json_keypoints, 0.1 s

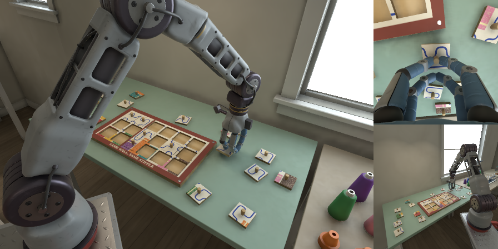R 389 -556 50, 0 0 -100, 43 -90 0, 6, tips 18 -9 147, 18 13 147, -18 5 146, -18 -5 145. Base. Camera -123 -160 604, 74 -32 -59, -39 -92 1
{"arm": {"points": [389.4, -557.0, 169.8, 383.6, -544.7, 49.9, 394.9, -568.1, 49.8], "thumb": [18.2, -9.3, 146.6], "index": [18.4, 12.6, 146.9], "middle": [-18.4, 5.1, 145.8], "ring": [-18.4, -5.4, 145.4]}, "base": [0.0, 0.0, 0.000]}

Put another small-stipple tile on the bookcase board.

{"arm": {"points": [404.4, -542.3, 190.8, 400.1, -531.6, 71.0, 406.0, -550.7, 70.7], "thumb": [18.2, 5.3, 139.8], "index": [18.4, -9.3, 136.9], "middle": [-18.4, -12.4, 136.3], "ring": [-18.4, 11.4, 136.1]}, "base": [0.1, 0.1, 0.000]}
